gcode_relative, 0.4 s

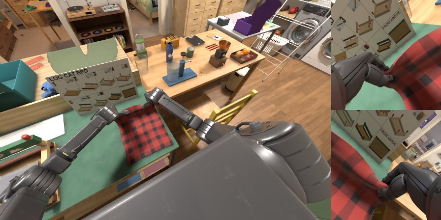R 582 -160 907, 8 0 -100, 100 0 8, 8, tips 12 18 104, 18 39 105, 4 38 105, -11 39 103, -23 40 92. L 584 51 910, 8 0 -100, -100 0 -8, 5, tips 15 -30 103, 19 -46 107, 4 -48 104, -10 -43 100, -23 -40 92. Base. Camera 118 -34 1515, 50 -26 -83, -47 -88 0

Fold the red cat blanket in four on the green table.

T1 G91 G1 X-39.1 Y1.3 Z19.5 A-0.3 B-4.9 C0.0 S0.0
T2 G91 G1 X-39.4 Y1.8 Z19.5 A-0.1 B-4.8 C0.4 S0.0
